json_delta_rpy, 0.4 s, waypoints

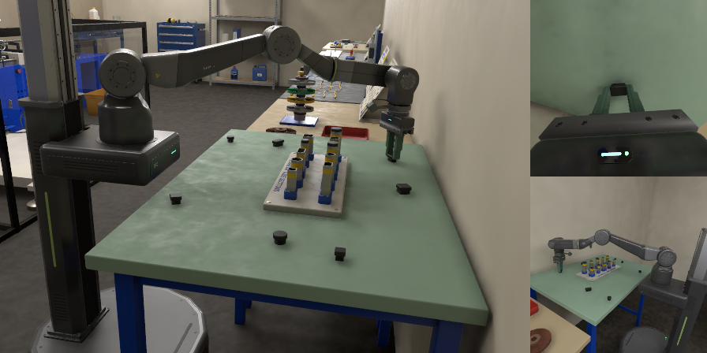R 802 250 26, 0 0 -100, -49 87 0, 29. Base. Camera 664 -1194 431, -16 93 -33, 98 18 3

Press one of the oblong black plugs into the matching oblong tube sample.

{"arm": {"position": {"x": -14.3, "y": -34.4, "z": 47.7}, "rotation": {"roll": -0.1, "pitch": 0.0, "yaw": -3.1}, "grip": 0.00}, "base": {"forward": 0.0, "left": -0.1, "turn_left": 0.0}}
